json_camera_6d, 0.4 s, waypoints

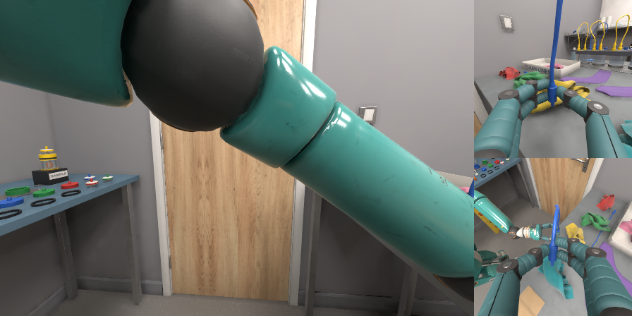R 499 -166 97, -42 63 66, 80 -8 59, 6, tips 0 -12 144, 12 11 146, -12 12 146. L 411 83 284, 80 -5 59, 59 20 -78, 7, tips 0 12 144, 12 -12 146, -12 -13 146. Base. Camera 241, 0 -99 -14
{"right": {"position": [0.499, -0.166, 0.097], "rotation": [-0.423, -0.775, 0.470, 0.803, -0.080, 0.591], "gripper": 0.006, "thumb": [0.000, -0.012, 0.144], "index": [0.012, 0.011, 0.146], "middle": [-0.012, 0.012, 0.146]}, "left": {"position": [0.411, 0.083, 0.284], "rotation": [0.080, -0.978, -0.191, 0.588, 0.201, -0.783], "gripper": 0.007, "thumb": [0.000, 0.012, 0.144], "index": [0.012, -0.012, 0.146], "middle": [-0.012, -0.013, 0.146]}, "base": [0.000, 0.000, 0.000]}

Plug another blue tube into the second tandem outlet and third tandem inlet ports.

{"right": {"position": [0.499, -0.167, 0.095], "rotation": [-0.422, -0.776, 0.468, 0.803, -0.081, 0.590], "gripper": 0.000, "thumb": [0.000, 0.013, 0.130], "index": [0.012, -0.009, 0.137], "middle": [-0.012, -0.011, 0.136]}, "left": {"position": [0.410, 0.083, 0.282], "rotation": [0.080, -0.978, -0.191, 0.588, 0.201, -0.783], "gripper": 0.000, "thumb": [0.000, -0.014, 0.129], "index": [0.012, 0.009, 0.136], "middle": [-0.012, 0.008, 0.136]}, "base": [-0.058, 0.018, 0.069]}
